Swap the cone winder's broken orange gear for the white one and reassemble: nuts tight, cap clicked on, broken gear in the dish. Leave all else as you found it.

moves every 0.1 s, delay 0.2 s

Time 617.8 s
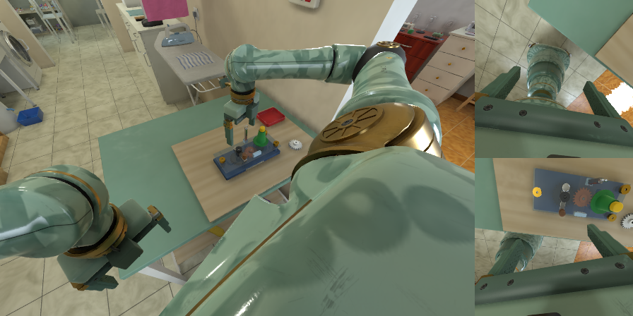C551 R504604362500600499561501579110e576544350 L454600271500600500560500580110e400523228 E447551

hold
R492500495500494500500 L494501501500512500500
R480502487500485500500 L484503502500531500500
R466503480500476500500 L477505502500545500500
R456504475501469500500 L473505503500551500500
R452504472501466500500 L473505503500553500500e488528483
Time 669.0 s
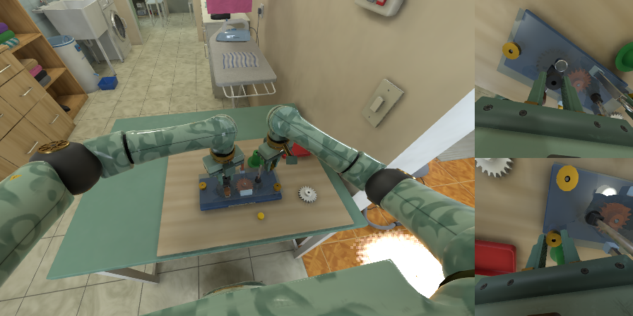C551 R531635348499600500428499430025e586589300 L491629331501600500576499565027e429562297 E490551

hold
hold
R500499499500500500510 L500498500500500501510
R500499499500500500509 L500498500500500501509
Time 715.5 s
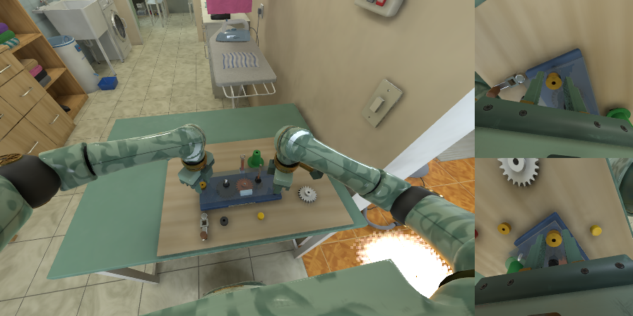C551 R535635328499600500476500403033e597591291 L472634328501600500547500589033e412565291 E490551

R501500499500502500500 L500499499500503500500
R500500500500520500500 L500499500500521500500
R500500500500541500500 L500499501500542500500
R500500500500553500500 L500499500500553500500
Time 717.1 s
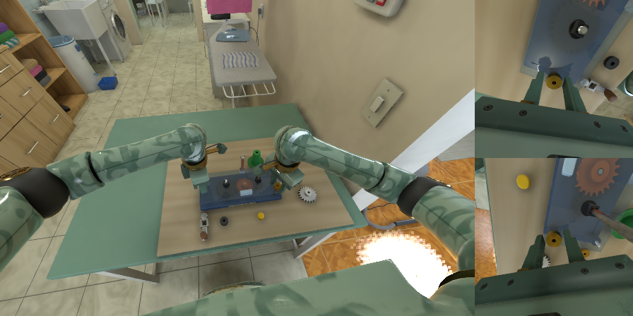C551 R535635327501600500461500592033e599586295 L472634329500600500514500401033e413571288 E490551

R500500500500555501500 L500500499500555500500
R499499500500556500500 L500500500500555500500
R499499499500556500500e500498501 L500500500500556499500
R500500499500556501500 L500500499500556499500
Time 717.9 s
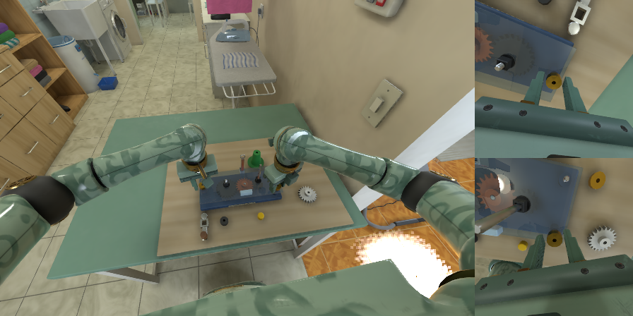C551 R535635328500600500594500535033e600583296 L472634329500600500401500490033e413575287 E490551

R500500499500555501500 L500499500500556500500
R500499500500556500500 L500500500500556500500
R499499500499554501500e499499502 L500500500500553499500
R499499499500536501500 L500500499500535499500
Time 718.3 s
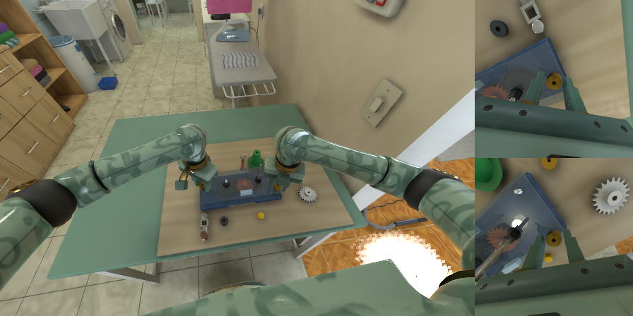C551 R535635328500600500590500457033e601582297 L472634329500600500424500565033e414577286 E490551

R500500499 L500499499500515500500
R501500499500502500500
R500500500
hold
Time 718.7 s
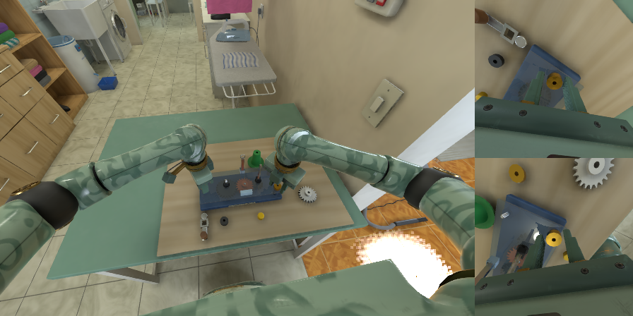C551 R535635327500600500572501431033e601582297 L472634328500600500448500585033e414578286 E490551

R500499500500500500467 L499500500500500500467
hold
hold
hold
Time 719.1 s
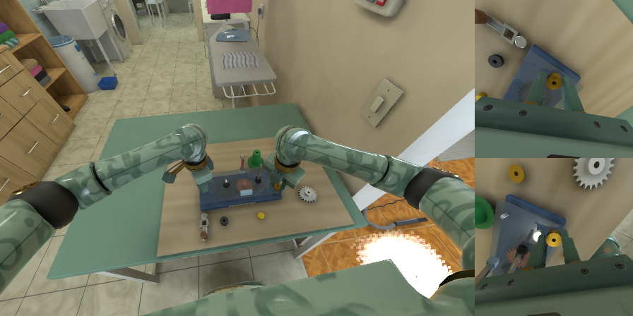C551 R535635327500600500572500431024e601582297 L472634329500600500448500585024e414577286 E490551

R500499500500497500500 L500500499500497500500
R500499500500480500500 L500500499500479500500
R500499500500459499500 L500499500500459500500
R500499500500447499500 L500499500500447501500
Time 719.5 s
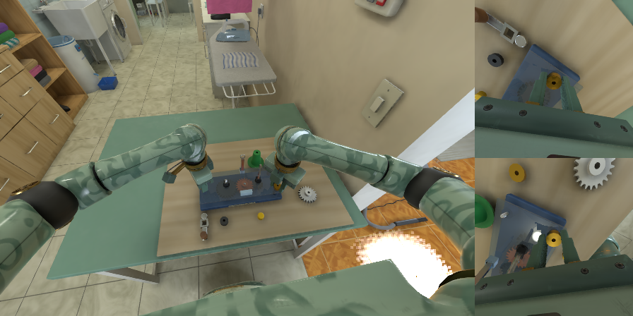C551 R535635327499600500579500439024e601582297 L472634329500600500438500579024e414577286 E490551

R500499500500444499500e498504498 L500499500501444501500e500498501
R500499500500444499500 L500499500501444501500
R500499500501444499500 L500499500500444501500
R499499500501444499500 L500499500500444501500
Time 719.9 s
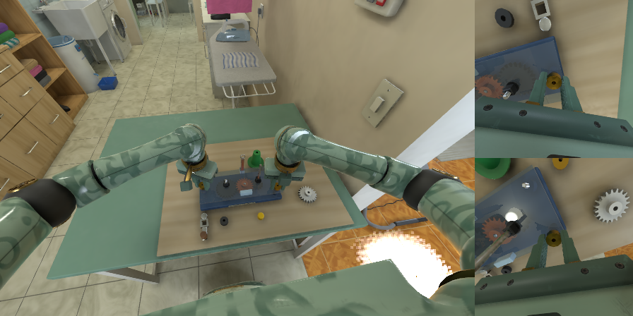C551 R535635327500600500600500503024e601583296 L472634328500600500403500523024e413576286 E490551

R499499500500445499500e498504498 L500499500500445502500
R499498500500445499500 L499499501500445502500
R499498500500444499500 L499498501500444502500
R499498500500444500500 L499498501500444502500
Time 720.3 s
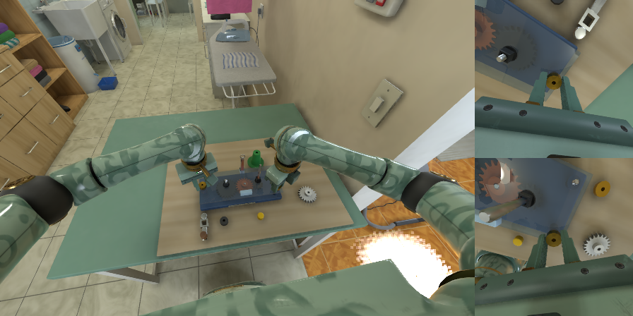C551 R535635328500600499560501580024e600585295 L472634329501600500422501438024e413574287 E490551

R499498500501444500500e498504498 L499498501500444502500
R499498499501444500500 L499498501500444501500
R499498499501444499500 L499498501500444501500e501496502
R499498499501443499500 L499498501500444501500
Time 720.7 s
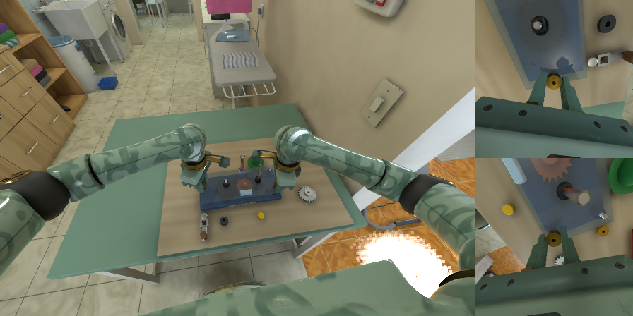C551 R535635328500600499484501599024e599586295 L472634328501600500491500400024e412572288 E490551

R499498499500444500500e498505498 L499498501500444501500
R499498499500444500500 L499498501500444501500
R499498499500444500500 L499497501500444502500
R499498499500444499500e498504497 L499497501500444501500
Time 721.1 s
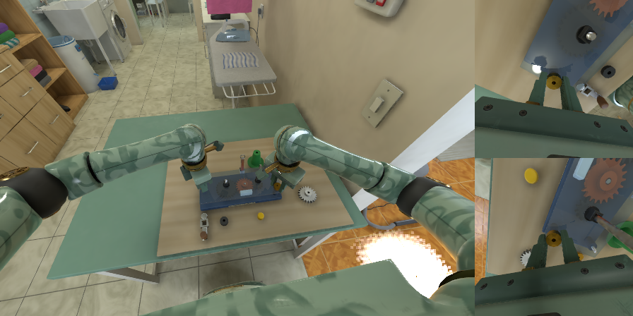C551 R535635328500600500424500565024e599587294 L472634328501600500557500418024e412571288 E490551

R499497499500444499500 L499497501500444501500
R500497499500444499500 L499497501500444501500
R500497499500444499500 L499497501500444501500
R500497499500444499500e498505497 L500497501501444501500
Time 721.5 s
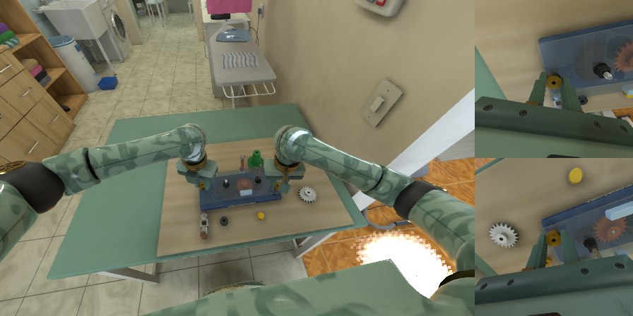C551 R535635328500600500402500479024e598589293 L472634328501600499600499495024e412567290 E490551

R500497499500444499500 L500498501501444501500
R500499499500445499500 L500499500501445501500
R500500500500447500500 L500499500500447501500
R500500500500465500500 L500499501500464500500e500499500
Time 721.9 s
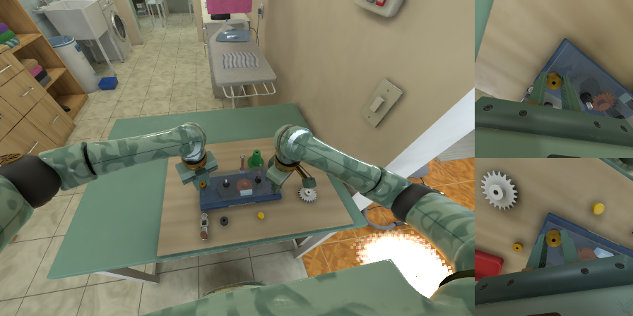C551 R535634328500600500439500421024e597590292 L472633329500600500579500561024e412565291 E490551

R500500500500485500500 L500499501501485500500
hold
hold
R501491498500509500500 L495493499500515500500
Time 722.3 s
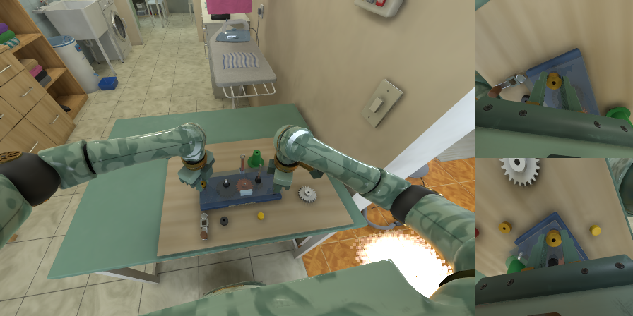C551 R535634328500600500477500403024e597591292 L472633329500600500547500588024e412564291 E490551

R503485495500518500500e506492504 L489489497500531500500
R507490488500531500500e512493498 L481495494500544500500
R509501482500542501500e516496492 L479505491499551500500
R511509480500547501500e517498488 L479512491499554500500
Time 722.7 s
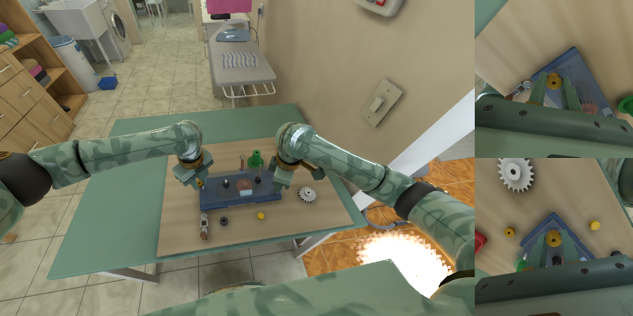C551 R536631325500600500453500412024e599589292 L468631327500600500576500565024e408563289 E490551

R512513481500548500500e515500485 L480515493499555500500
R511515482499548500500e512502484 L483518494500555499500
R509516482500549500500 L486522494500554499500
R508518484500549500500 L491525495500554500500
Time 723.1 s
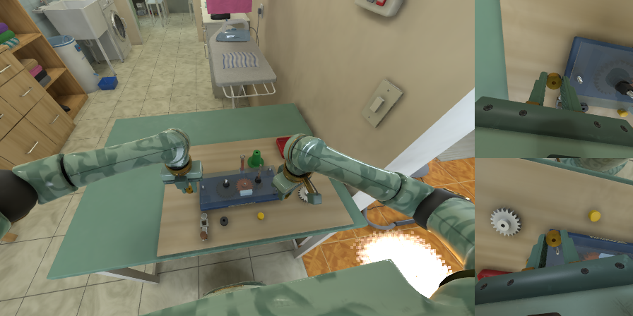C551 R541636318500600500408500461024e606588286 L460637325500600500600500492024e402569284 E490551

R508520487500548501500 L495524498500552500500
R506522491500547501500e504509484 L498520499500537500500
R504522494500545500500e500511485 L499515499500520500500
R502518496500530500500 L499508499500508500500
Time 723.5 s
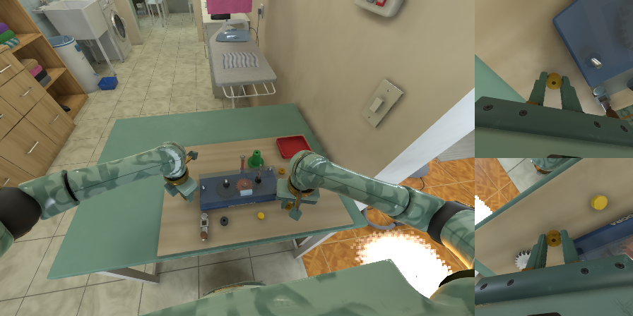C551 R544644312500600500404500530024e609590280 L457647323500600500572500431024e402575280 E490551

R501513498500514500500 L500503499
R500507499
hold
hold
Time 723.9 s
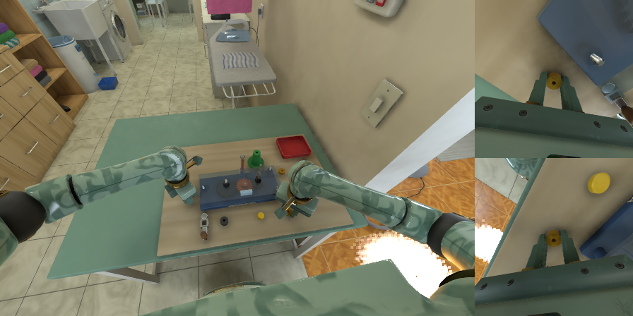C551 R544650311500600500417500555024e608593277 L457649324500600500567500426024e403576280 E490551

R500500500 L500500500
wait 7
R500500500500500500514 L500500500500500500512
hold
hold
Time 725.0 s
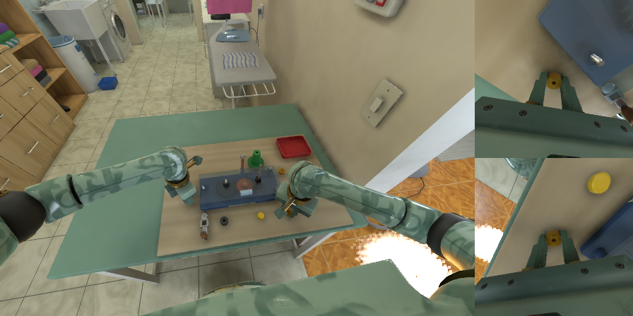C551 R544650311500600500417501555029e608593277 L457649324500600500567500426026e403576280 E490551

hold
R500496500500501500500 L500496499
R500486501501503500500 L501486499500502500500
R502475505501508500500 L503475500500504500500
R508469515500518500500 L513466500500508500500
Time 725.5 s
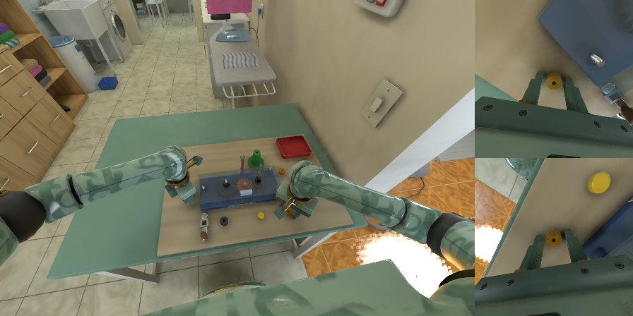C551 R544649311500600500417501556038e608592278 L457648323500600500567500426036e402575280 E490551

R514467526500527501500 L524463500500512500500
R518469533500531501500 L536468500500514500500
R520472536500532500500 L543476499500514500500
R520476537499531500500 L547484499500513500500
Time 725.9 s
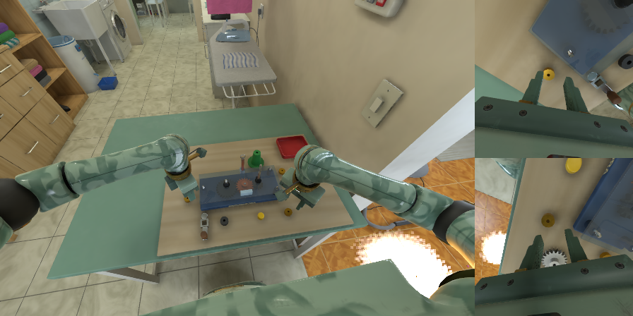C551 R548636319500600501437499577038e612585284 L464634324499600500556500417036e405569286 E490551

R518478535500528500500 L549488499500513500500
R514483528500522500500 L550492499500514499500
R510489519500516500500e499495506 L550493499500514499500
R506495509 L548495498500513500500
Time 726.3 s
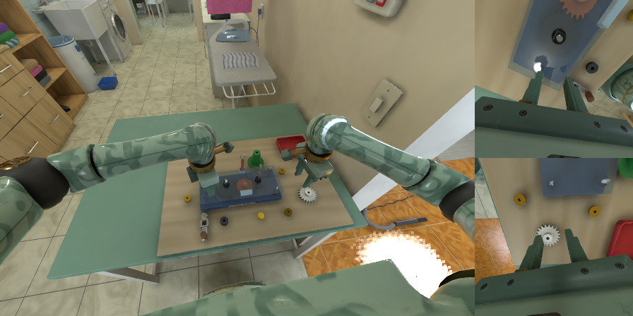C551 R556627334500600500474500597038e612577290 L483628323499600500539500408036e421566293 E490551

R502498502 L544498498500512500500
R500499500501500500500 L534502499500510499500
L522504499500507499500
L510503499
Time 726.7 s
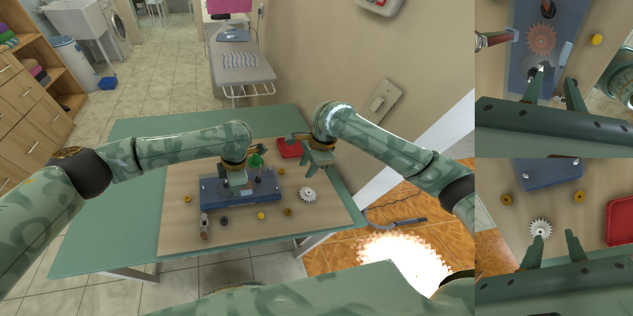C551 R558625338500600499484501599038e612577290 L500626323499600500523500403036e434566296 E490551

hold
hold
hold
hold
